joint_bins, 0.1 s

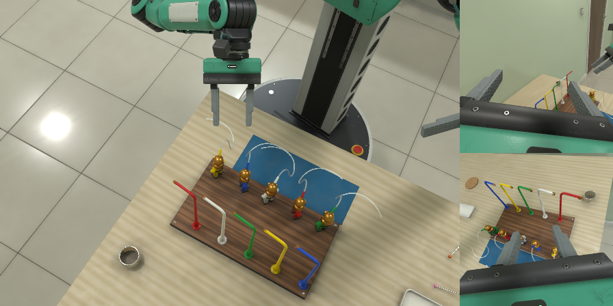R joints 45 17 -50 125 -149 89 36, 534 40 268, 56 49 -67, 60 -79 -8, 54. L joints -9 42 48 136 97 -61 139, 443 399 435, 83 -56 -7, -54 -75 -39, 110. Torso joints 688. Camera 957 334 1084, -39 -27 -88, -63 77 4

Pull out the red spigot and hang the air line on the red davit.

138 122 111 122 125 135 148 110 128 128 128 128 128 128 128 255 128
